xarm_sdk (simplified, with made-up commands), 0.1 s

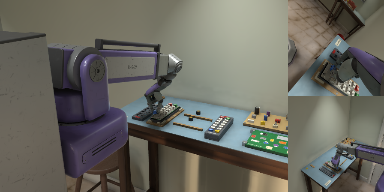R 573 74 54, 3 -16 -99, -2 99 -16, 0, tips 15 36 122, 16 62 122, 7 33 70, -8 29 64, -17 31 57. Base. Camera -459 -572 559, 78 53 -34, 56 -83 -3
arm.set_servo_cartesian([572.8, 74.3, 54.3, -170.9, 1.6, -178.8])
arm.set_gripper_position(0)
arm.move_thumb(15.1, 36.1, 121.8)
arm.move_index(16.1, 62.1, 122.2)
arm.move_middle(7.0, 32.7, 69.9)
arm.move_ring(-8.2, 28.9, 64.3)
arm.move_little(-17.4, 30.9, 56.7)
base.move(0.0, 0.0, 0.0)

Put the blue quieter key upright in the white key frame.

arm.set_servo_cartesian([573.7, 74.7, 46.8, -170.8, 1.5, -179.7])
arm.move_thumb(16.3, 47.2, 118.0)
arm.move_index(17.7, 50.7, 119.3)
arm.move_middle(7.0, 33.0, 69.3)
arm.move_ring(-8.7, 29.2, 63.1)
arm.move_little(-16.8, 31.0, 57.4)
base.move(-0.1, 0.0, 0.0)
